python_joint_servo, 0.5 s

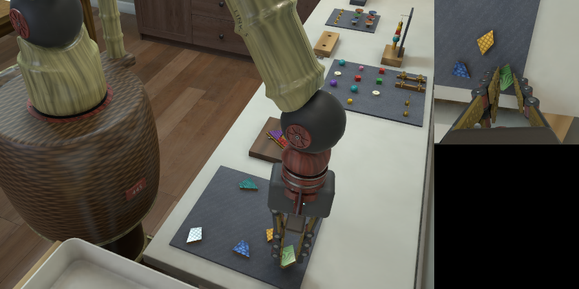R joints 0 21 32 92 0 34 -114, 590 1 49, 1 0 -100, 91 40 1, 23. Torso joints 246. Camera 742 -411 640, -46 61 -64, 80 60 0
arm.servo_j([0.001, 0.372, 0.556, 1.613, 0.005, 0.591, -1.993])
arm.gripper.move(0.023)
torso.move(0.246)

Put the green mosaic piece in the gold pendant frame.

arm.servo_j([-0.210, 0.280, 0.578, 1.711, 0.008, 0.567, -0.999])
arm.gripper.move(0.017)
